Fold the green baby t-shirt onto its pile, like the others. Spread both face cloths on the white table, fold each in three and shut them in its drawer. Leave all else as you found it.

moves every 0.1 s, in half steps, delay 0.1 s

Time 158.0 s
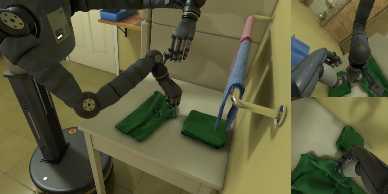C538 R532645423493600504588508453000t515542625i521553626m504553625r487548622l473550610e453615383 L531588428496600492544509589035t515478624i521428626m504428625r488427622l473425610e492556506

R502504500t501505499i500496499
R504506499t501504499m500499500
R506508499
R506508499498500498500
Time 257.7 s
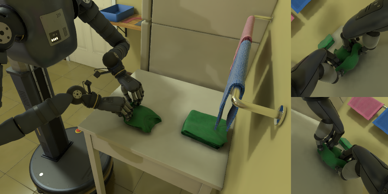C538 R483649407544590505589455509005t516541622i521561624m504561625r487558622l472560609e377629354 L490648426519597484425525562006t516459622i521438625m504439625r487443622l472441609e468625529

R505460488502494492500 L506466492491492488500t501491497m500504498
R505460486502496492500 L507466490493492488500
R507460484501496490500 L507462488491492488500
R509460480501496486500 L511460487491492486500
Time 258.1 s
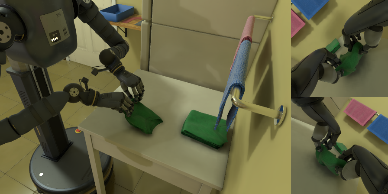C538 R484639404551586508585449513005t516541622i521561624m504561625r488558622l472560609e377624347 L492639424529593479424536555005t516459622i521438625m504439625r487443622l472441609e468626525

R511460479503496484500 L513460485491492484500r500501500e507500480
R515458477503496484500i500493498 L517458481491492484500
R517458475503496484500 L519458479489492485500
R521460475503496484500t500508497 L523458479489492483500
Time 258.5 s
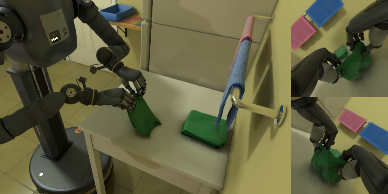C538 R488630399560579511578439514005t516542622i521561625m504561625r488558622l472560609e375620343 L496630419541588475426548547005t516459622i521438625m504439625r487444622l472441609e469627520

R523460477503496484500m501497499 L525458481489492483500
R525460479503498484500r500499500 L525460483491494484500
R527462481503498486500 L527462485491494484500
R529464482503498488500m500497499 L529464484491496484500e515490485
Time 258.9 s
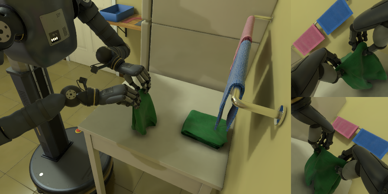C538 R493622395568572514571431514004t516542622i521561625m504561625r487558622l472560609e376618342 L501622416551581471430559541005t516459622i521438625m504439625r487444622l472441609e470627516

R529464482501500488500 L529464484491498486500e517486489
R529466484501500488500 L531466486493498486500e515488489
R531466484503500488500 L531468486493498486500e513490487
R531470484503500488500 L531470486493496486500e511492489
